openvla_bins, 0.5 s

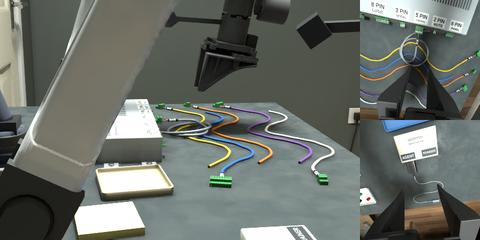R 195 39 453, -5 97 23, -14 -23 96, 75. L 40 -73 1006, -19 95 25, -13 -27 95, 40. Camera 1073, 1 -97 -25

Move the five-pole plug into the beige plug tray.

128 128 128 128 128 128 255 73 156 113 124 121 161 122
